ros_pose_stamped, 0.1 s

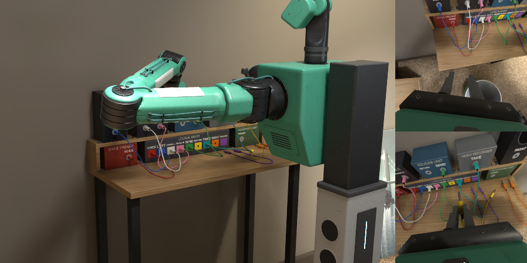R 574 -102 232, 66 -1 -75, -1 -100 1, 12. L 433 326 286, 44 -15 -89, -35 -94 -1, 34. Base. Camera -1108 1249 632, 80 -55 -22, -56 -83 1
right_pose: {position: {x: 0.5735, y: -0.1025, z: 0.2319}, orientation: {x: 0.936, y: -0.002, z: 0.351, w: 0.005}}
right_gripper: {position: 0.0125}
left_pose: {position: {x: 0.4330, y: 0.3259, z: 0.2865}, orientation: {x: 0.956, y: -0.172, z: 0.236, w: 0.037}}
left_gripper: {position: 0.0345}
base: {forward: 0.0000, left: 0.0000, turn_left: 0.000}

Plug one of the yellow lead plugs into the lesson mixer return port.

right_pose: {position: {x: 0.5669, y: -0.0631, z: 0.2016}, orientation: {x: 0.940, y: 0.001, z: 0.341, w: 0.001}}
right_gripper: {position: 0.0000}
left_pose: {position: {x: 0.4329, y: 0.3261, z: 0.2865}, orientation: {x: 0.956, y: -0.172, z: 0.237, w: 0.037}}
